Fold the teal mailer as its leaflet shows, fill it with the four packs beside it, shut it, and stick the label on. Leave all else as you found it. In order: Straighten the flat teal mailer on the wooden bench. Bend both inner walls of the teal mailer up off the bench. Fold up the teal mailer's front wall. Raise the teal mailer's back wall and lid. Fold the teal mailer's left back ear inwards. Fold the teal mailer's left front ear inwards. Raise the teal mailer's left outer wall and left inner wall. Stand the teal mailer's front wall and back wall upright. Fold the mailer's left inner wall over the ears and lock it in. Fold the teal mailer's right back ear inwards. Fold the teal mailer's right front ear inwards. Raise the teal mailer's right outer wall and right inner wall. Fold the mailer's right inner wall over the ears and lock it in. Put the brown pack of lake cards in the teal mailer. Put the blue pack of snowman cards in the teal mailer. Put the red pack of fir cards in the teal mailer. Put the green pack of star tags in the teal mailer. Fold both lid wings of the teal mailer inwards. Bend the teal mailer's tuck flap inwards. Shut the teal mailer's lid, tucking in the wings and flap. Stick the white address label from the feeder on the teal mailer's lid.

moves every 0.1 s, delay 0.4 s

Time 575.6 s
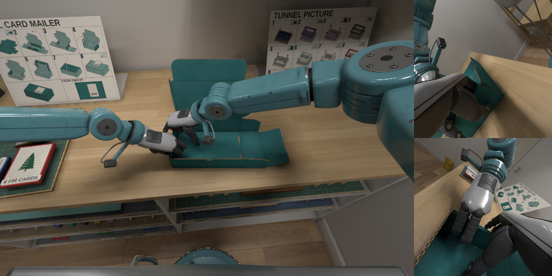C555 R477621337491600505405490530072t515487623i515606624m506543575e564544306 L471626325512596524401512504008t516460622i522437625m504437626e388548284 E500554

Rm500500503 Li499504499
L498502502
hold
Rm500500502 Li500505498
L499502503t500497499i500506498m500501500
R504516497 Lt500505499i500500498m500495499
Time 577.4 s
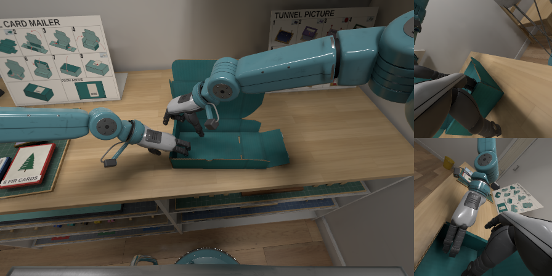C555 R481607335496600502406495533072t515488623i515606624m506543575e571531304 L471626325512596524401512504077t515499624i521407625m504407625e388548284 E500554

R538486489501507503500
R525491492
R510497497500502501500
hold
hold
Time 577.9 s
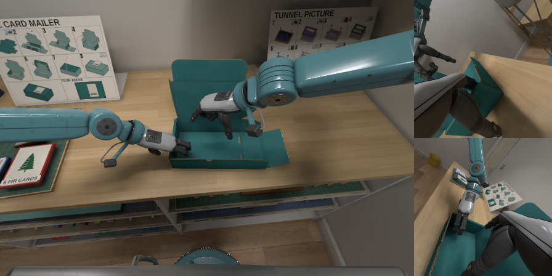C555 R504598329489599506412488546072t515488623i515606624m506543575e595526296 L471626325512596524401512504079t515501624i521406625m504406625e388548283 E500554

hold
R500500500
L500500499
L501499498
hold
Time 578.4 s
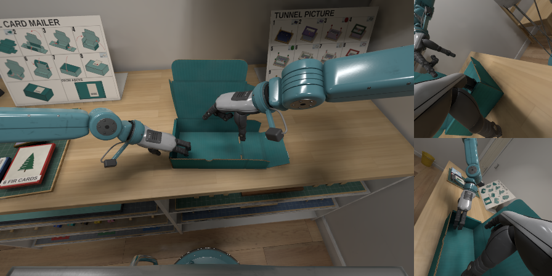C555 R511596327487599507414486550072t515487623i515606624m506543575e602526291 L471626325512596524401512504079t515500624i521406625m504406625e388548284 E500554

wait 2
Ri501500500
Ri502500500m500501511
Ri504500500m499512532
Ri505500500m498542547
Rm498555539
Rm499546518
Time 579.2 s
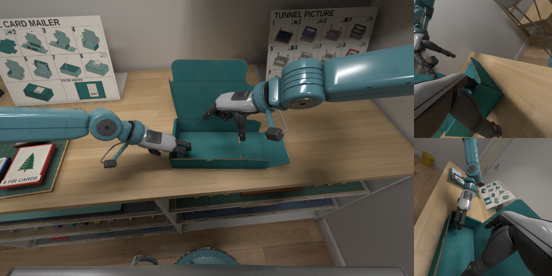C555 R510595327487599507414486550072t515487623i515606624m506543575e602526292 L471626324512596524401512504079t515500624i521406625m504406625e388548284 E500554

Rm500525502
Rm500514499
hold
R501500500
R514500500500501500500 L500485500
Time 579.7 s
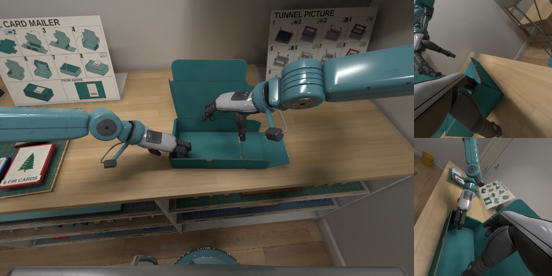C555 R510595327487599507414486550093t515487623i520605624m504586625e602526292 L471626324512596524401512504079t515500624i521406625m504406625e388548284 E500554

R533500499500503500500e523495481 L500464500e493476497
R546500497500504500500 L504455500499499501500
R548501497500504500500 L509460501497496501500
R547503499500503499500e531504468 L514475504494492502500
R546504502499502498500e526510470 L519489507491488503500
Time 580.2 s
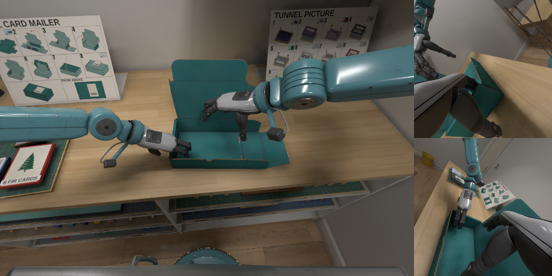C555 R513595327488599507415486550096t515488623i521605624m504606625e604526290 L471624324512596524401512504079t515500624i521406625m504406625e388546283 E500554

R546508504499499496500e521514474 L522496508490486503500
R545512507499495494500e514512481 L524498508490485503500
R543515509499493492500 L522502507489485503500
R541514512499493492500 L520504507490485503500
R533516520499494494500 L516519504492489502500
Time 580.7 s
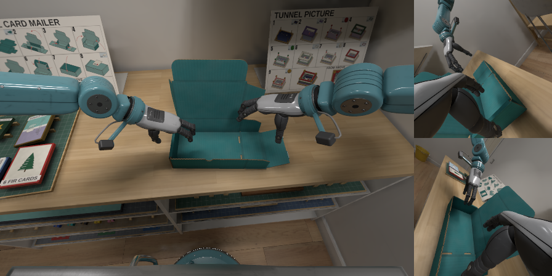C555 R535596326488599508418486555096t515488623i521605624m504606625e620527275 L475607325508598519401510495079t515500624i521406625m504406625e391533287 E500554

R520515533501495497500 L512534503e520516512
R511515542502496499500 L508545502e518524510
R509515544503497500500 L506546501e515527507
R504518537503498500500 L504537500e511524504
R495525527 L502526499e507517502
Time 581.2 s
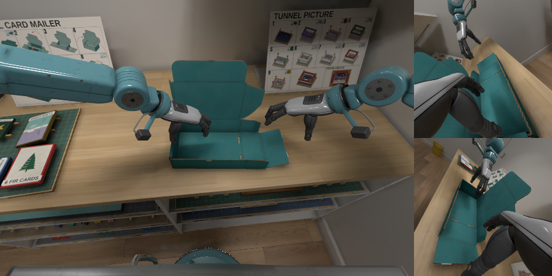C555 R558603331499600505412496548096t515488623i521605624m504606625e624533269 L486609329500600502405501468079t515500624i521406625m504406625e405531297 E500554

R486529518501499499500 L500514500
R481531510 Lm500498501
R485522498500500498500e491504508
R492509484499501497500e502490500 Li501499500m500497501
R497499475499501496500 Lm500496502
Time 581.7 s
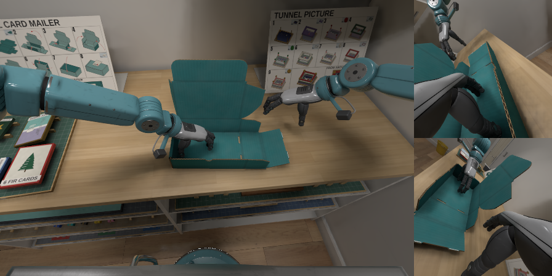C555 R562613352499600508409496542096t515488623i521605624m504606625e615541281 L491630329501600500406501466079t515501624i521406625m504407624e412542300 E500554

R498498472498500496500
R495498474499501497500i500499501 Lm500495502
R490499475501503497500i501498501e505485495 Lt500498501
R485499477503504498500i501499500e504489496 Lm500494502
R481500478503504498500e504498496
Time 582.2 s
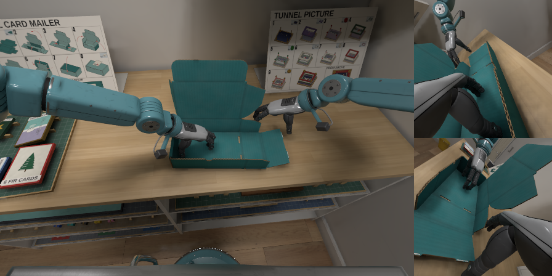C555 R556622348504600507409500543096t515488623i521606624m504606625e612541285 L491630330501600501406501466080t515502624i521406625m504408624e412542300 E500554

R479501481504504499500 Lm499493501
R477501485506504501500i501502500 Lm499492501
R475502491508502502500 Lt499498500
R474504497509500503500i501500500 L498510499m499491501
R474505504509499504500
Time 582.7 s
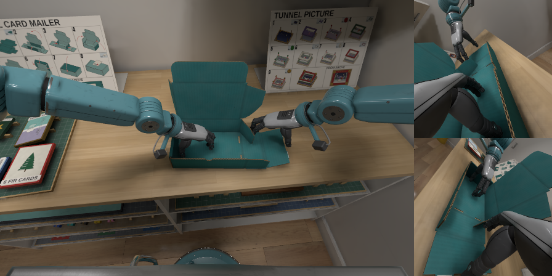C555 R550621335509599510412503547096t515487623i521604624m504606625e615535282 L491629330501600501406501466079t515501625i522406625m505408625e412542300 E500554

R475505510509499504500
R479506516508499504500i500501500m501501500 Lm499490501
R482507519508499504500
R489498508506499503500
R496484491 Lt499498499m499489500
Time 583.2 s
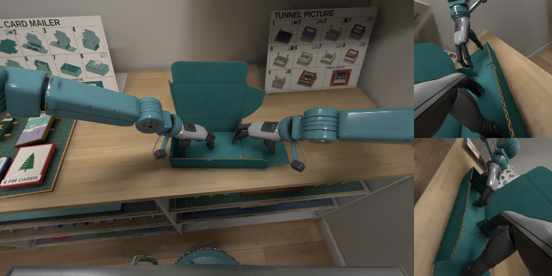C555 R537622331506597523413493550096t515487623i522605624m504606625e615546282 L491629330501600501406501466079t515501625i522406625m504408625e412542300 E500554

R500476480
R500475478e511486492 Lm499488500
R500482485
Lm499490501
R501500500 Lt499498501
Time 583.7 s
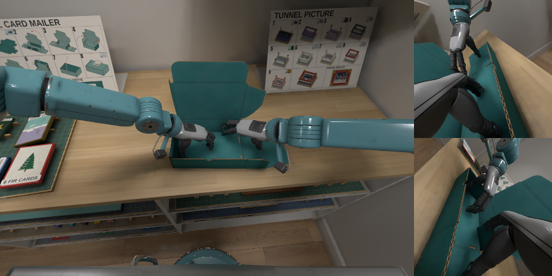C555 R529621335500594534413483547096t515487623i522606624m505606625e613552282 L491629329501600501406501466079t515501624i522406625m504407625e412542300 E500554

hold
Lm499493501
hold
Lm500495501
R500501502 Lm500496501
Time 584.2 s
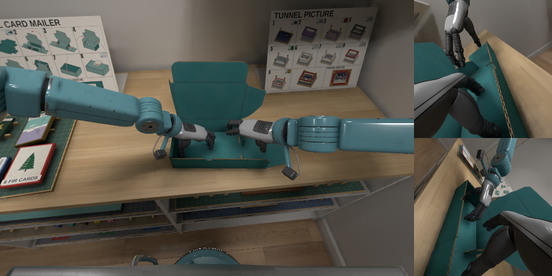C555 R529613328500594534413483547096t515487623i522606624m505607625e616548280 L491629330501600501406501466081t515501624i522406625m504403625e412542300 E500554

Lm500497501
Lm500498501
Lm500499501
hold
R504499497499500500500 Lm500500501
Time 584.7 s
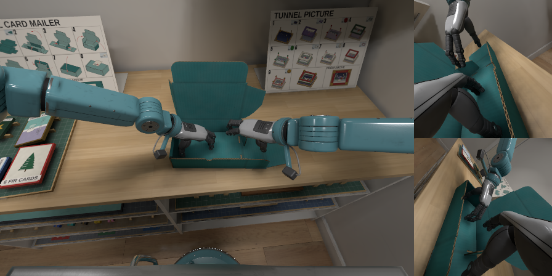C555 R529613328500594534413483547096t515487623i522606624m505607625e616548280 L491629330501600501406501466082t515501624i522406625m504402625e412542300 E500554

R515496485496499500500 Lm500501501
R526492473493497500500
R531490468492497499500 Lm500502501
R530492467491497499500 Lm500502501
R529498467491497499500 Lm500503501
R528504466491497500500 Lt498496501
R526512466491497500500 Lm500504501
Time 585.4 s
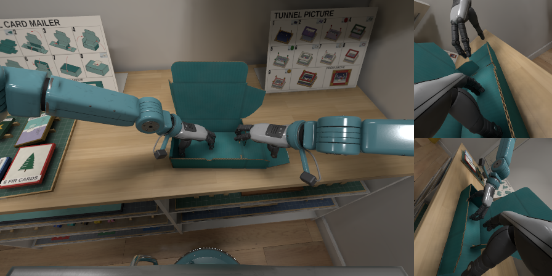C555 R535611322500596529412486546096t515488623i522606624m505607625e621545274 L491629330501600501406501466083t515502624i522406625m504402625e412542300 E500554

R521520470492498499500
R514529483494498499500 Lt499496500i500502500m501501500
R508530498496499499500 Lt500493501i499504501m501502500
R503519514497500498500 Lt500489501i499507501m500504500
R500506524498500497500 Lt500491501i500504501
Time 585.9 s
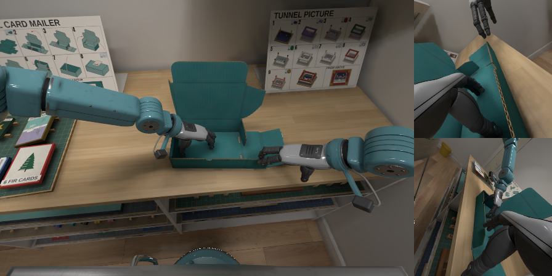C555 R550612303499599514410493543096t515488623i522606624m505607625e631539255 L491629330501600501406501466083t515502625i522406625m504403625e412542300 E500554

R499499529498500496500 Lm500504501
R497498528498500496500
R492498527499499497500m499500500
R488499525499497497500 Li500504500
R484499522500495498500m498500500
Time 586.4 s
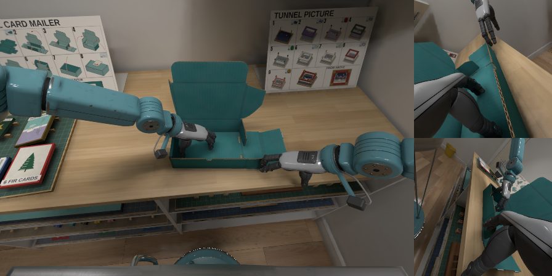C555 R554622305502600507409499542096t515488623i522606624m505607625e630541258 L491629330501600501406501466081t515501625i521408626m504403625e412542300 E500554

R480499519500495499500
R478500515499494500500m499501500
R476501509498493501500
R474501504498492502500 Lt500492500i500502500m500503500
R474502499498492503500 Lt500493500i500501500
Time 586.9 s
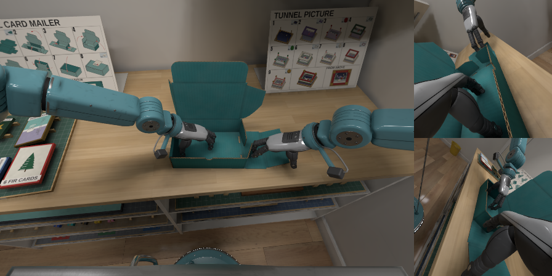C555 R550621316507600506407505538096t515487623i522606624m504606625e623539272 L491629330501600501406501466081t515501625i521409626m504403625e412542300 E500554

R476502493497491504500i500502499m501500500
R481498493496491505500e492502508 Lt500494501i500500501
R489485502i500502499 Lt500495501i500499500
R497472513499498501500i500502499 Lt500496501
R500466518 Lt500497501
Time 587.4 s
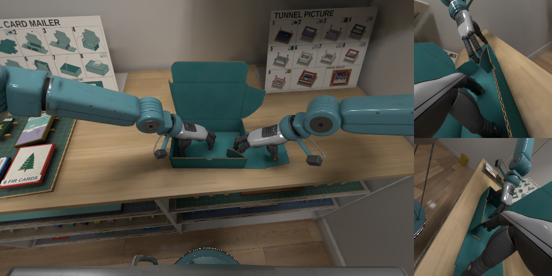C555 R536621319504600503403503524096t515487623i521604625m503606626e614540283 L491629330501600501406501466081t515502624i521409625m504402625e412542300 E500554

R501469516 Lt500498500i500499500
R500483509i500500501 Li500498500
R500495504
hold
hold
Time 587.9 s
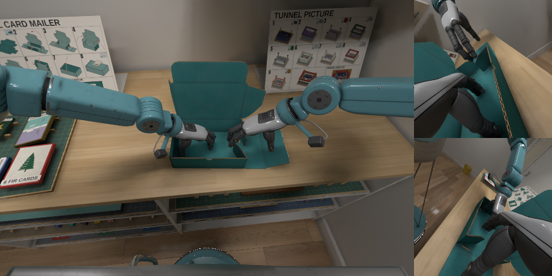C555 R532610323500600500401500517096t515487623i521607623m504606626e612538285 L491629330501600500406501466080t515501625i521409625m504404625e412542300 E500554

hold
R514503503502506504500t500505502i500495501m500495500 Lt500498501
R527504506504512508500t500511502i500489501m500489500e524507474
R534504507504514510500t500512501i500489500m500489500e528507467
R533504507504513510500t500512500m500489500e524507468 Lt500499500
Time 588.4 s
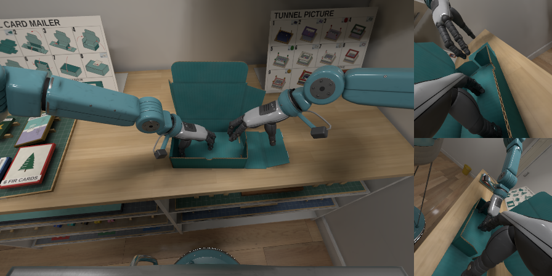C555 R532607324500600500401500517096t515487623i521605625m504606626e612536285 L491629330501600501406501466080t515501624i521408626m504404625e412542300 E500554

R533505506504513510500i500493499m500488500 Lt500498500
R532505506505514510500i500496500m500488500 Lt500497500i500499500
R532504506505514510500t500503498i500495500m500495500
R531505506504513510500i500495500m500496500 Lt500498500i500498500
R529506506504513511500t500505500
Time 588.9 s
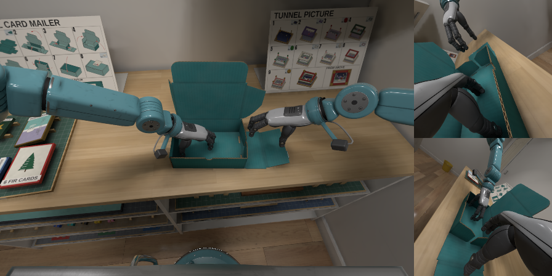C555 R545608327486599508408484536075t515502627i521592625m504593626e622539273 L491629330501600500406501466080t515501624i521408626m504404625e412542300 E500554

R526508505505513510500t500505500i500497500
R518509503506510509500t500505500i500498500m500498499
R510509501506507507500t500502500m499500500
R506510501506507506500t500501500
R503514500505506505500m500501500
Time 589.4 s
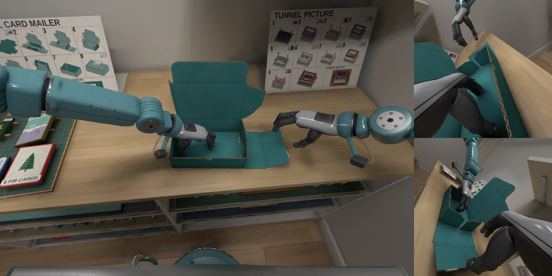C555 R559610330472594520423466553062t516506624i521584625m504584626e630545256 L491629330501600501406501466080t515501624i521408626m504404625e412542300 E500554

R501518500504504504500
R499521500503503503500
R494524500
R488521500e491525497
R484512501
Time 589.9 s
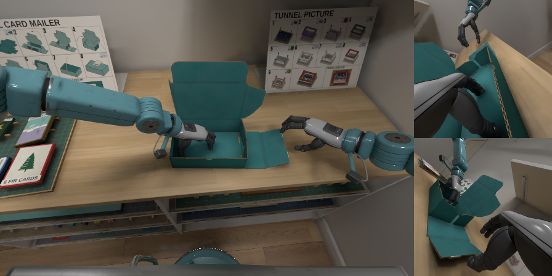C555 R565615331464587534437451560057t516510624i521583625m504583625e631554247 L491629330501600501406501466080t515501624i521408626m504404625e412542300 E500554

R480498501500498500500
R478482501500495500500
R478473500500492500500e503485513
R478470499500492501500t500501500
R478471499500492500500
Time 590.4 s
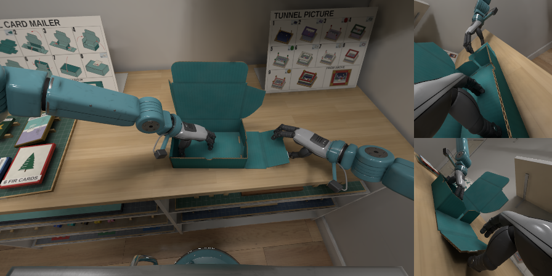C555 R560625331463585537440447560057t516511624i521583625m504583625e628567245 L491630330501600501406501466080t515501624i521408626m504404625e412542300 E500554

R476471500500492500500
R472474500499493500500
R469478500499494500500
R467481501500494501500
R464486500500493501500t501502500
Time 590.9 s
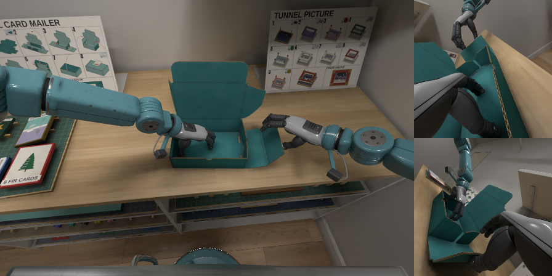C555 R548610330458585532432447551058t515510624i521583625m504583625e629559252 L491629330501600501406501466080t515501624i521408626m504404625e412542300 E500554

R462492500499493500500
R461497500499493498500t502502500
R462501500498491497500t502502501
R463505500498488495500
R478504500498490496500
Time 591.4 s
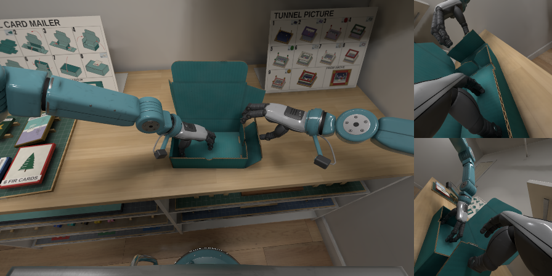C555 R533600330454585527427447543058t514510624i521583625m504583625e625551265 L491629330501600501406501466080t515501624i521408626m504404625e412542300 E500554

R507495501499497498500t502501500e504501495
R532491501499503500500e520499476
R542495501499505499500
R543504501499505498500
R543508502499505498500
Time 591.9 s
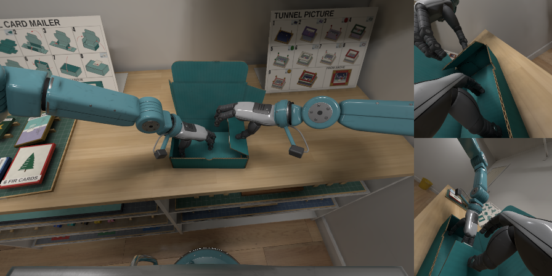C555 R515600329456588516417453531056t515511625i521583625m504583625e615546281 L491629329501600500406501466080t515501624i521408626m504404625e412542300 E500554

R536507503499504499500
R519504502t499499499
Rt499499500
R500501501500500499500
hold
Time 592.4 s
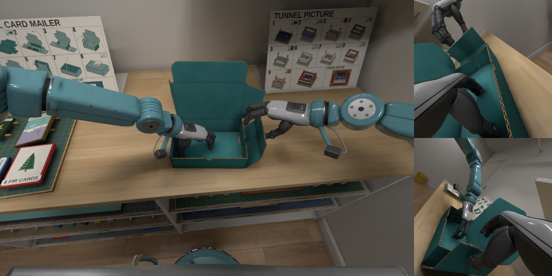C555 R537600329460590519419456539056t516512625i521583625m504583625e625547267 L491630330501600501406501466080t515501624i521408626m504404625e412542300 E500554

hold
R513494494501502499500t500505500i500495500m500495500
R527489488502504497500t500511500i500489500m500490500
R535490485502505497500t500511500i500488500m500488500
R535496488501505497500t500511500i500489500m500488500
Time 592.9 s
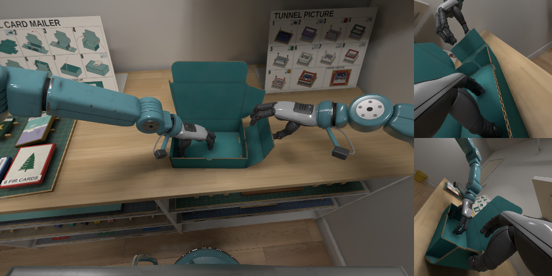C555 R540601330461590519419456539057t515511625i521583625m504583625e627548264 L491630330501600501406501466080t515501624i521408626m504404625e412542300 E500554

R535507493501504498500t500504500i500495500m500495500
R532518498500503499500t500504500i501496500m500496500
R524527500500502499500t500501499m500499500
R514532501500502499500t500506498i500495499m500497499
R504534501t500502500i500499500m499500500
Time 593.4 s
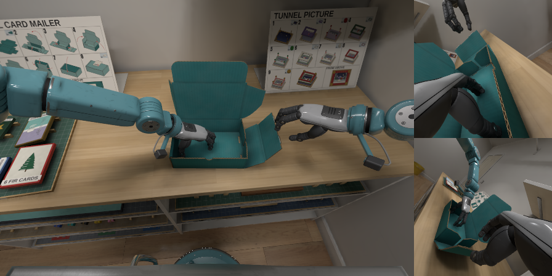C555 R555597324466591525420459544031t516523625i521569625m504569625e632543251 L491630330501600501406501466080t515501624i521408626m504404625e412542300 E500554

R496532501500500500500t500505499i500497499m500499499
R486522501501498500500t500507499i500496499m500498500
R477509501502496500500t500499500i500502500m500500501
R472494502503495500500
R471485502503493500500i500504501
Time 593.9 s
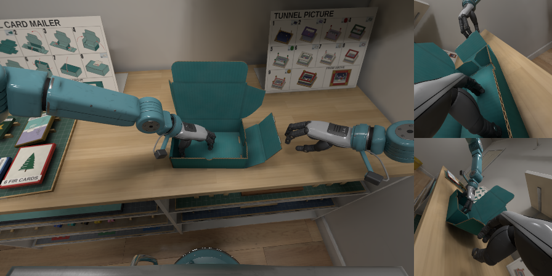C555 R564610323468591526421459546023t516527624i521565625m504567625e633546247 L491630330501600501406501466080t515501624i521408626m504404625e412542300 E500554

R469484502503491501500
R467487503504489501500
R466492503504487500500
R467496504505485499500
R469501504505484499500
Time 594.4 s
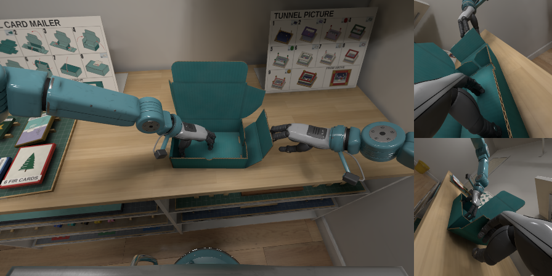C555 R551612324465590527418457537024t515527624i521566625m504567626e630551254 L491630330501600501406501466080t515501624i521408626m504404625e412542300 E500554

R473505504505483498500i500501500
R479509503504484496500
R484512501504485493500i500503501e485502523
R490514499503489488500i500506502
R495516497502494484500
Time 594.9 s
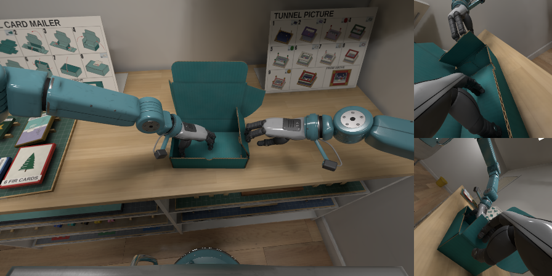C555 R533609325459588525411456511024t515527624i521565625m504567626e624555265 L491630330501600501406501466080t515501624i521408626m504404625e412542300 E500554

R498517497501499482500i501505501
R498518499500503482500
R498519501500504485500i501500500
R498521502500503488500i500498500e483486519
R499522501500502491500m500499499e484491516
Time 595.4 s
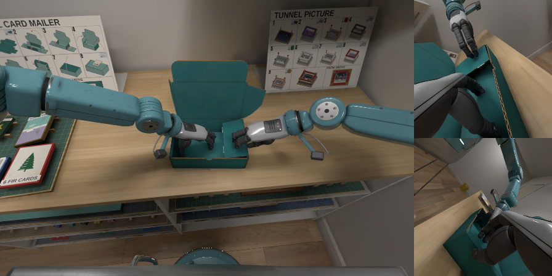C555 R528615324472593522404474490026t515527624i521569626m504567626e617553277 L491629329501600501406501466080t515501624i521408626m504404625e412542300 E500554

R499519501501502493500i500497499e487496512
R500512501500501496500i500497499
R500504502500501498500i500497499
Ri500497500m501500500
R501501501
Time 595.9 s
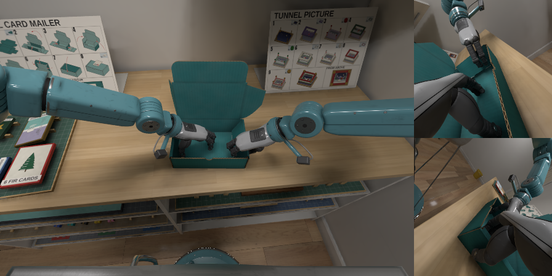C555 R527625324495597524400496495027t515526624i521570626m504567625e610545287 L491630330501600501406501466080t515501624i521408626m504404625e412542300 E500554

R501501501t500501500i500499500m500498500
R501500501500499501500t500504500i500500499m500496500
R502499501500498503500
R503499501500498504500m500501500
R503499501499497504500t500503500i500501500
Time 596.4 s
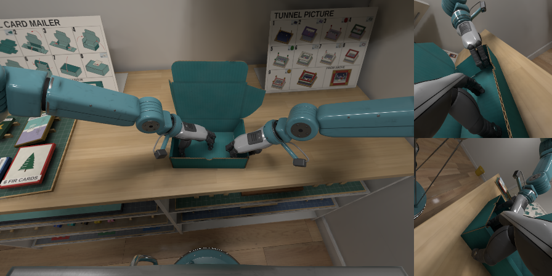C555 R527627324498597524400499496025t515526624i521568626m505567625e608545288 L491629330501600501406501466080t515501624i521408626m504404625e412542300 E500554

R502499501499497504500t500503500
R502499501500498504500i500501500
R503499501500498504500t499501500
R503499501500498503500t500507498i499494499m500496499
R502500501500498502500t501517494i499487497m500492497
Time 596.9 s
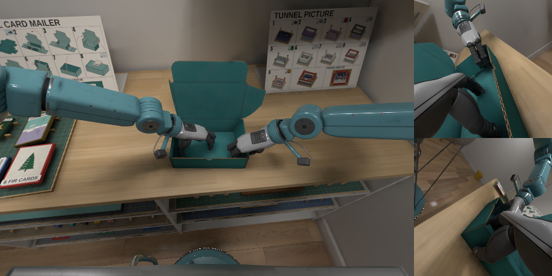C555 R528626324492597523401494492023t516531624i522570625m504568626e610547286 L491629330501600501406501466080t515501624i521408626m504404625e412542300 E500554

Rt503525490i499481495m500489496 L497507499
L497493499
R499499500t503521491m500493498 L498476499
Ri499486496m500493498 L500460500t500500501i500499500
Ri499486495m500492497 L500455499t500501500e492472496
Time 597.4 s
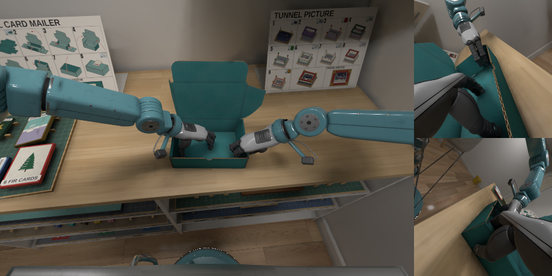C555 R529626324486596523401488489013t515537623i521566625m504564624e612550283 L491629330501600500406501466080t515501624i521408626m504404625e412542300 E500554

Rt502519492i499485495 L500456499e493471495
Rt503520492i500485495m501491497 L501459500
L501473500
hold
hold
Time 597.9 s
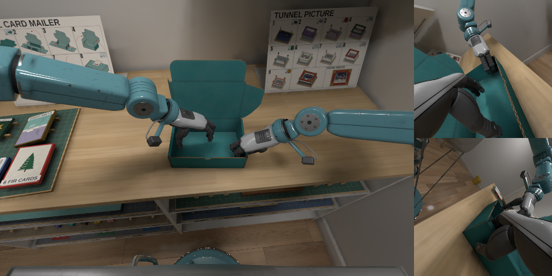C555 R529626324486596523401488489008t515540622i521564624m504562624e612550283 L490613329500600500406500466080t515501625i521406626m504405625e409533298 E500554

hold
hold
hold
hold
R500500499
hold
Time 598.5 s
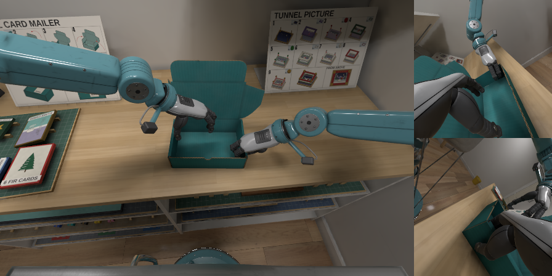C555 R529626324486596523401488489007t516540622i522564625m505562625e612551283 L490604329500600500406500466080t515501624i521406626m504405625e407527297 E500554

R500500499
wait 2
Li500499500m500501500
Lt500502500i499496500m500513498
Lt500506500i497493499m501535485
Lt500510499i495491498m502544466
Lt500509499i495492498m502536455
Li497495499m502518465
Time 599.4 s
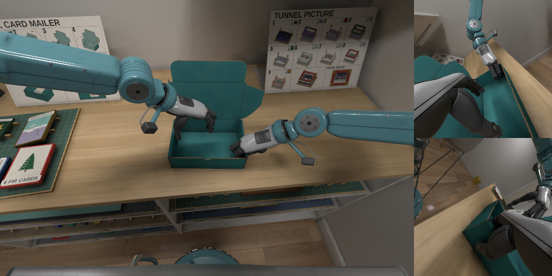C555 R529626324486596523401488489007t516540622i522564625m505562625e612551283 L490605329500600500406500466080t515501624i521406626m504406625e407527297 E500554

hold
Lm500501494
Lm500500498
Rt502515494i499487496m500493497 L509501502
Rt501511496i499490497m500494498 L530503506501501499500
